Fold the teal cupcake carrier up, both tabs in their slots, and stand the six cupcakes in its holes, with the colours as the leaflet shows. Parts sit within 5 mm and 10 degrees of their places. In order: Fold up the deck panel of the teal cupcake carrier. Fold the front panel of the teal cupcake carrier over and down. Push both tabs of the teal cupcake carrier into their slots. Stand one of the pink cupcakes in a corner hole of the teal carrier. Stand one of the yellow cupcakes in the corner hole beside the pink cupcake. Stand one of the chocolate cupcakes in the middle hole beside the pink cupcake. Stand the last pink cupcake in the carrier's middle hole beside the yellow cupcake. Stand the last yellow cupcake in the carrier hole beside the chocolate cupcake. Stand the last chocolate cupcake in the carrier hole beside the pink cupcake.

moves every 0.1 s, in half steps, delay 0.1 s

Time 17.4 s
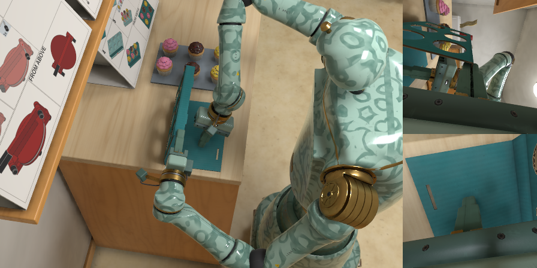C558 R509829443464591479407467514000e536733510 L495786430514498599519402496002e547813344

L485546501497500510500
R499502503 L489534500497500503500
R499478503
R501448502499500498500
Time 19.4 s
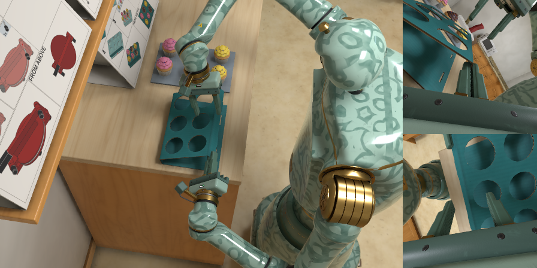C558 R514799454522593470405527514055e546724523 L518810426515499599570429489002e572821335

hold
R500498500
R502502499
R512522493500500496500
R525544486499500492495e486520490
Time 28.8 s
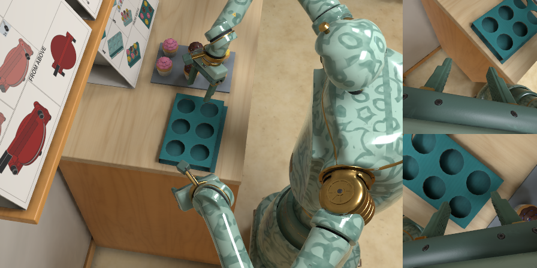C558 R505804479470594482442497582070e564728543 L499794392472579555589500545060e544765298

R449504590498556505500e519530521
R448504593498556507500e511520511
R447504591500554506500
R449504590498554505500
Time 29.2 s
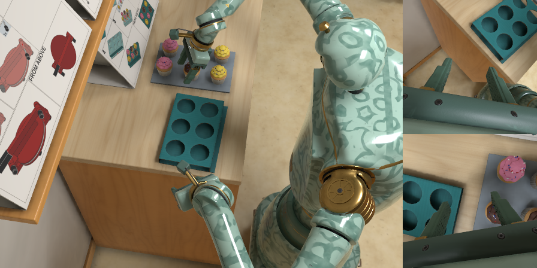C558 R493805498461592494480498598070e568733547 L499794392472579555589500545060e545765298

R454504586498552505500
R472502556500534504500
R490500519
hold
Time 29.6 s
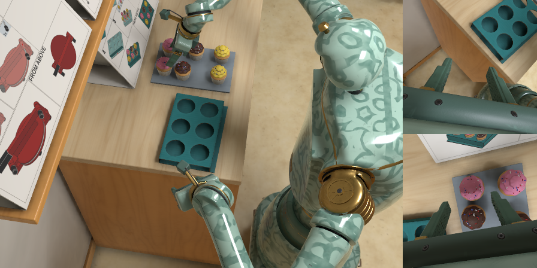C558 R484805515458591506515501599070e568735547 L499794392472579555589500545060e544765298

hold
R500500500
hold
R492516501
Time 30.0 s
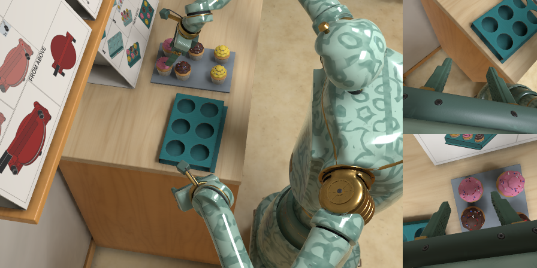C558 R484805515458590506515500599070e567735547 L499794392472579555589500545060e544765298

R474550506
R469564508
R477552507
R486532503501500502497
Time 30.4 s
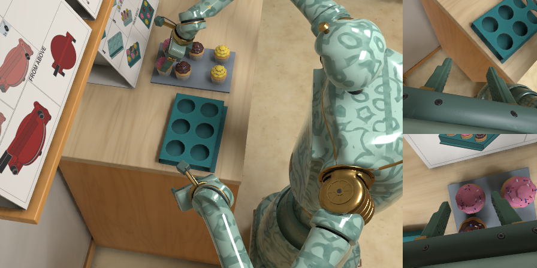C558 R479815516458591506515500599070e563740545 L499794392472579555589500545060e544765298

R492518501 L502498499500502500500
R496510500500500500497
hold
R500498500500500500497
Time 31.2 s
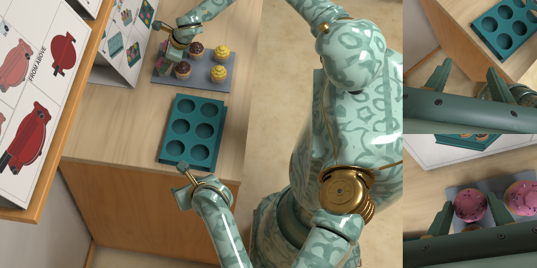C558 R477819516458591506515500599058e560742544 L499794392473579555590500544060e544765298

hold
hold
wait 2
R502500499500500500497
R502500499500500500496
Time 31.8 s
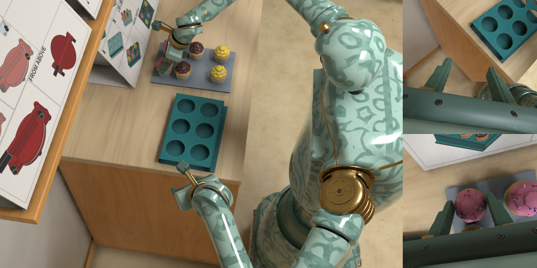C558 R477819516458591506515500599054e560742543 L499794392473579555590500544060e544765298

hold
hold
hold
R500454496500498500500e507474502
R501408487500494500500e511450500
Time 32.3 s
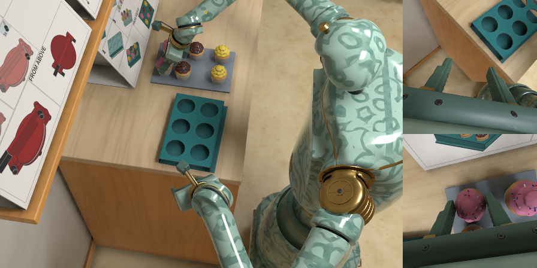C558 R477819516458591506515500599052e560742544 L499794392473579555590500544060e544765298

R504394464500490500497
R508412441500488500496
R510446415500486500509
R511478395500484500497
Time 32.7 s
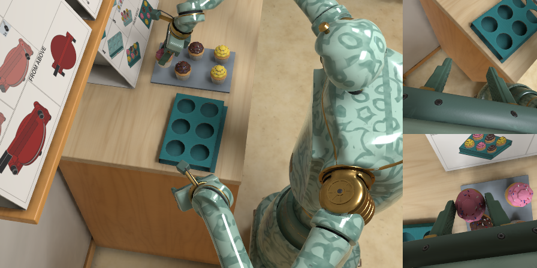C558 R478799507457590503507500600050e561731542 L499794392473579555590500544060e544765298

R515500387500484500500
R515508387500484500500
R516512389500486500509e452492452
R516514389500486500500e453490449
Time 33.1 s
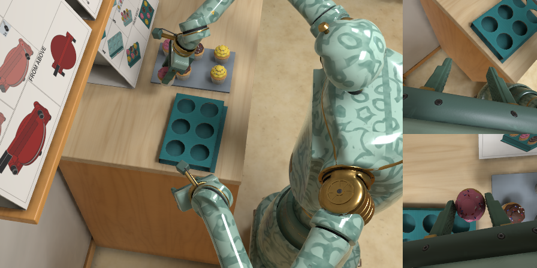C558 R481799486457590499497499600051e555730536 L499794392473579555590500544060e544765298

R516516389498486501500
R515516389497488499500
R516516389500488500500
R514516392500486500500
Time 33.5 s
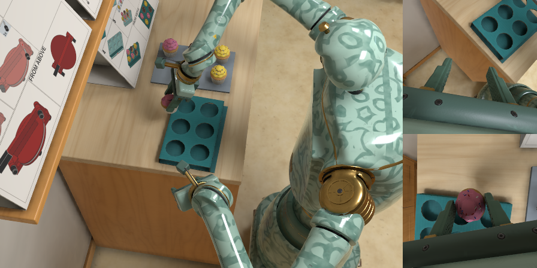C558 R484803462458591495488500599050e544730524 L499794392473579555590500544060e544765298

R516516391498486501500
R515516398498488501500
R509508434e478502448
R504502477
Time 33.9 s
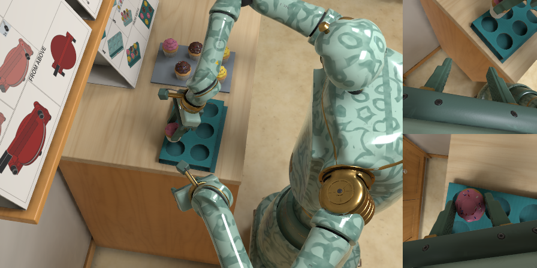C558 R488807439459591491479500598050e535732508 L499794392473579555590500544060e544765298

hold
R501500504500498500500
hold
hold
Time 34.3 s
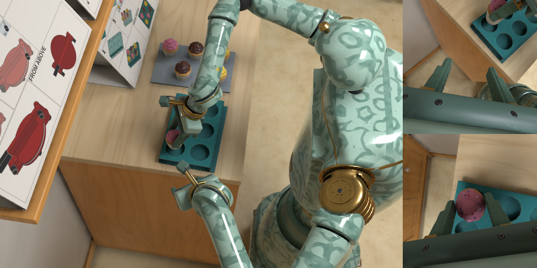C558 R488807437459590490477500597050e534732506 L499794392473579555590500544060e544765298

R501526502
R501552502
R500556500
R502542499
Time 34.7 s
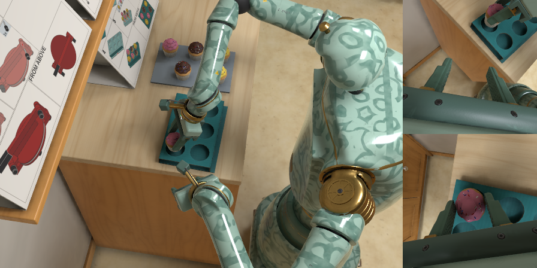C558 R488813437459591490477500597050e533736505 L499794392473579555590500544060e544765298

R503528501
R503516501500500500514
hold
hold
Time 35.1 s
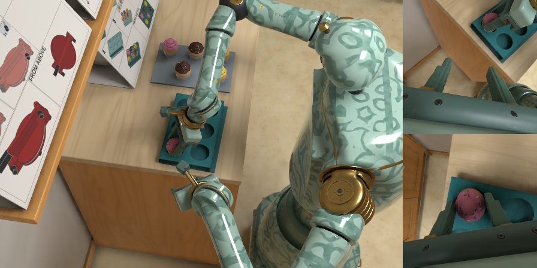C558 R488820437459591490477500597063e532740505 L499794392473579555590500544060e544765298

hold
R502500499
hold
R500500500
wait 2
R510454505500504500506
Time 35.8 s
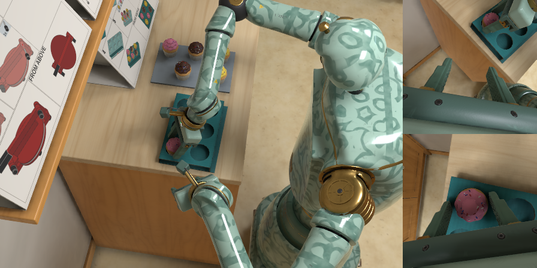C558 R488820437459591490477500597064e532740505 L499794392473579555590500544060e544765298

R520414514500506500500
R531412535499508498500
R540436560499510498500
R548466580500514496500e543464569
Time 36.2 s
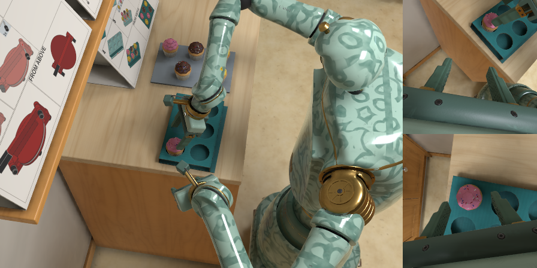C558 R492807440459591492481500598070e536732510 L499794392473579555590500544060e544765298

R552490591500516496500e549480571
R553500595500516496500e555490577 Le499506503
R554502597500516496500e561496575
R554504597500516496500
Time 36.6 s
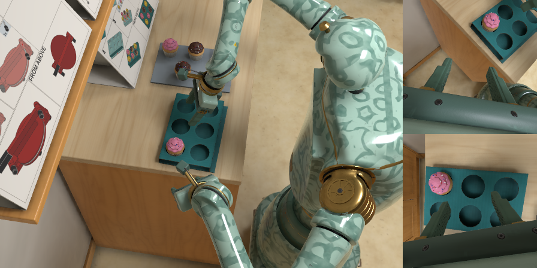C558 R502803459460591496491501600070e546727525 L499794392473579555590500544060e545765298

R552502598501516497500
R554502597502514495500
R556502596502514495500
R553502595500516496500
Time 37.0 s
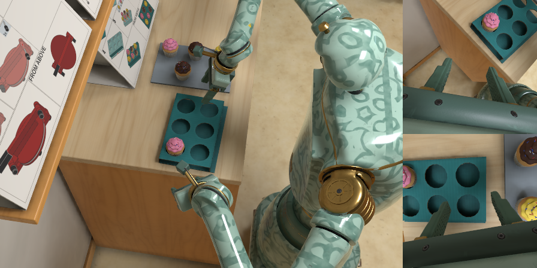C558 R513804479461592500502501600070e562728542 L499794392473579555590500544060e545766298

R554502597500516496500e612544562
R554502597500516496500e619562555
R551504590501514497500e615558537
R532504556501510497500e571532518
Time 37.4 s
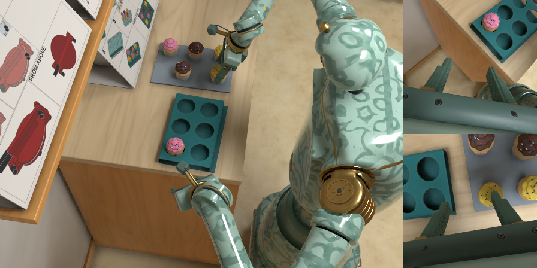C558 R525804503464593504514501599070e592740557 L499794392473579555590500544060e545766298

hold
R501500504
hold
hold
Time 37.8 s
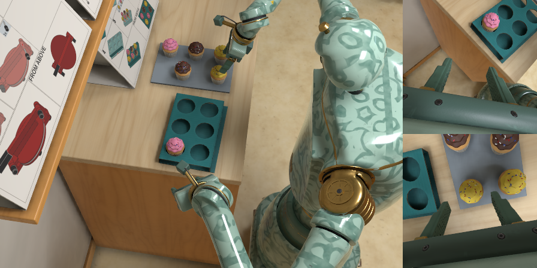C558 R527804507465594506517500599070e595742557 L499794392473579555590500544060e544766298

hold
hold
R490536502
R481568505e471520496 Le500498500
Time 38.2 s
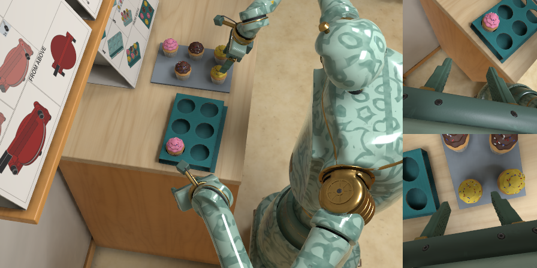C558 R527804508465594506517500599070e595741557 L499794392473579555590500544060e544766298

R481566505
R486544503501500502497
R492524501501500502496
R494516502
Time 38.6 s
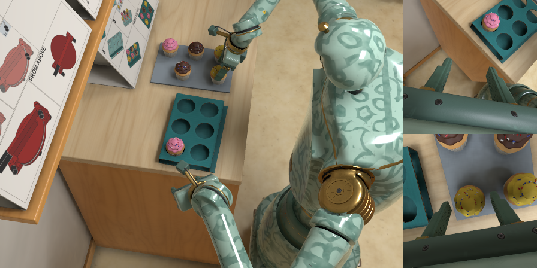C558 R523817508465594506517500599066e589745557 L499794392473579555590500544060e544765298

R498508501500500500497
R500502500
hold
R500498500500500500497
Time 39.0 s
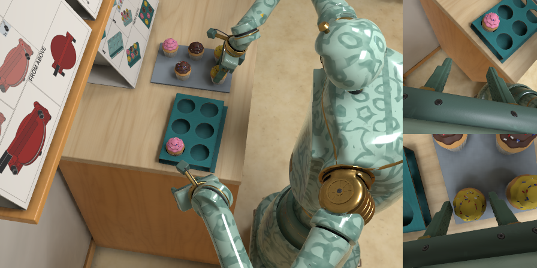C558 R523819508465594506517500599063e588745556 L499794392473579555590500544060e544765298

hold
R500498500500500500497
hold
R502500499500500500497
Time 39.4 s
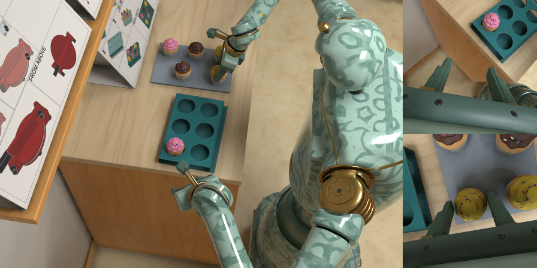C558 R522819508465594506517500599057e588745556 L499794392473579555590500544060e544765298

hold
hold
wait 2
R500500500500500500497
R500500500500500500496
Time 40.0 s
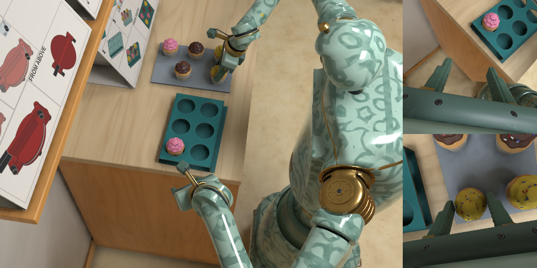C558 R523819508465594506517500599054e588745556 L499794392473579555590500544060e544765298

hold
hold
hold
R498458494500496500500
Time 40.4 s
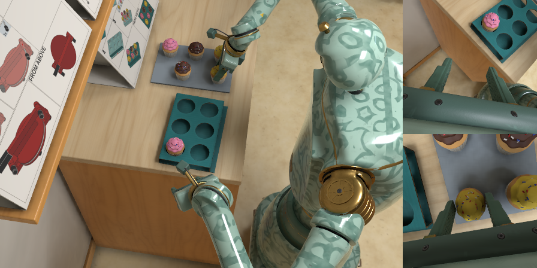C558 R523819508465594506517500599051e588745556 L499794392473579555590500544060e544765298

R495420481500490500500
R491422454500486500500
R486448428500484500500
R479476412500484500497e413464469
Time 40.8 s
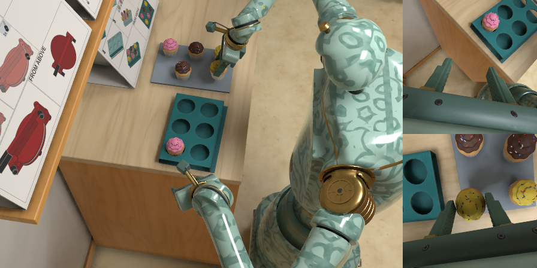C558 R521806502465594503510500600051e587741556 L499794392473579555590500544060e544765298

R478494403500484500496e403468458
R479502401500484500509
R479504401498484501497
R479504399498484501500
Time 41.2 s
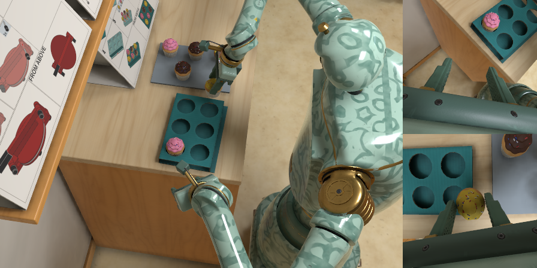C558 R516805478465594499497500600049e562735544 L499794392473579555590500544060e544766298

R479504401500484500500
R478504403500484500497
R487502439498488501500
R497500480498496501497e489498489
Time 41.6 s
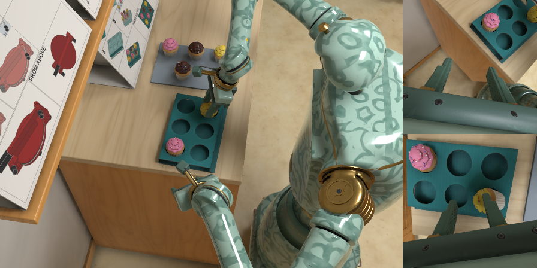C558 R513806460466594496487499599043e549734532 L499794392473579555590500544060e544766298

Re501494497
R501500502499500503497
hold
R500500500500500500497
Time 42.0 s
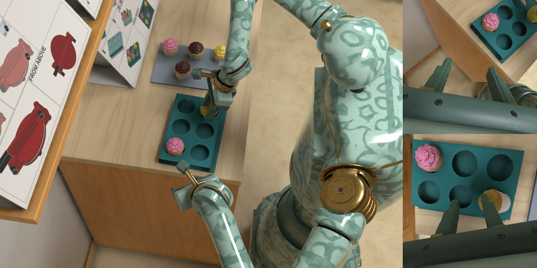C558 R513806459465593495486500599037e548733530 L499794392473579555590500544060e545764298

R500498500
R502498499500500500497
hold
R500500500500500500497
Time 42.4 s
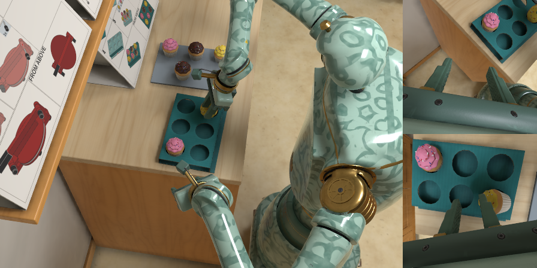C558 R513806459465593495486500599031e548734530 L499794392473579555590500544060e545765298

hold
R501500502500500500497
hold
R502498499500500500497
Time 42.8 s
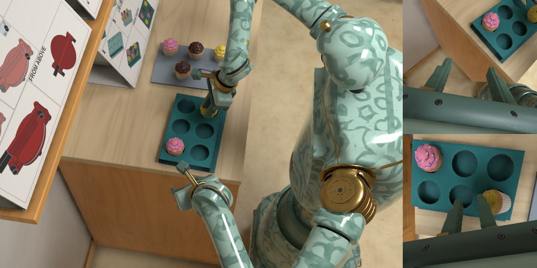C558 R512806460465594495486500599025e548734530 L499794392473579555590500544060e545765298

hold
R500498500500500500497
hold
R500500500500500500497
